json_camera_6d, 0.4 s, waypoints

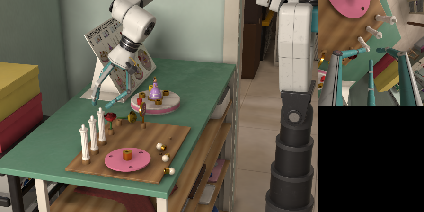R -188 -14 1687, -45 81 38, -89 -44 -14, 40, tips 0 -26 199, 22 13 199, -23 13 200. Camera 813, -2 -92 -40
{"arm": {"position": [-0.188, -0.014, 1.687], "rotation": [-0.052, 0.397, -0.916, -0.889, -0.436, -0.138], "gripper": 0.040, "thumb": [0.000, -0.026, 0.199], "index": [0.022, 0.013, 0.199], "middle": [-0.023, 0.013, 0.200]}}

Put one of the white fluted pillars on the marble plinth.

{"arm": {"position": [-0.186, 0.031, 1.708], "rotation": [-0.052, 0.397, -0.916, -0.889, -0.436, -0.138], "gripper": 0.032, "thumb": [0.000, -0.021, 0.199], "index": [0.018, 0.011, 0.199], "middle": [-0.019, 0.011, 0.200]}}
